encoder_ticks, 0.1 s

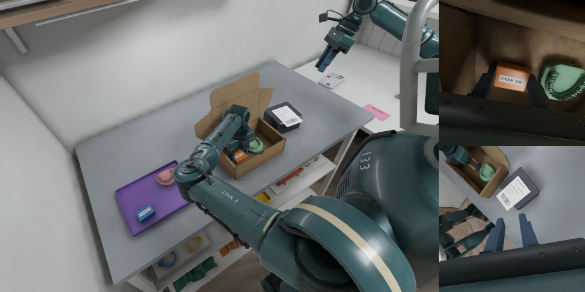R joints 88 62 -64 89 107 -95 -22, 495 -303 278, 13 42 -90, 81 -57 -14, 26. L joints 76 17 -90 76 79 -83 60, 508 51 20, 0 0 -100, -1 -100 0, 54. Torso joints 427. Base. Camera 43 389 717, 59 -32 -74, -55 -83 -7
3050,2752,1315,3059,3263,969,1802,26,2916,2238,1020,2913,2942,1106,2728,54,427,0,0,2048

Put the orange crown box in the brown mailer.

3029,2718,1321,3032,3271,993,1737,26,2919,2240,1022,2916,2943,1102,2729,64,427,0,0,2048
